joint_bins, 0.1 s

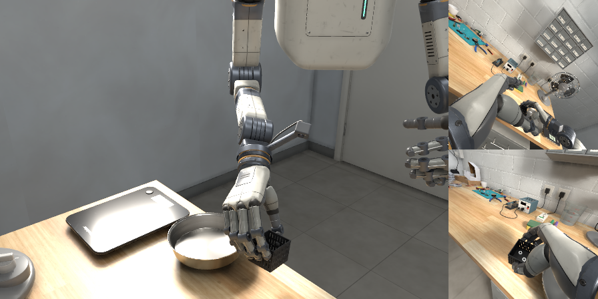R joints -18 2 -6 103 -12 -28 48, 428 -135 78, 41 33 -85, 86 -45 25, 48, tips 16 14 124, 21 78 126, 4 75 126, -12 72 121, -27 73 109. L joints 6 13 8 97 87 -78 12, 412 69 270, -26 -94 -22, -97 25 5, 96, tips 15 12 123, 21 -106 124, 4 -106 125, -13 -107 122, -28 -104 102. Torso joints 716. Camera 1006 -165 506, -91 -7 -40, -8 100 -1

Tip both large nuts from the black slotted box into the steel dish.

127 141 122 136 127 114 130 87 128 128 128 128 128 128 128 128 128 128 128 128 128 128 128 128 128 128 127 128 128 127 255 128 128 128 128 128 128 128 128 128 128 128 128 128 128 128 129
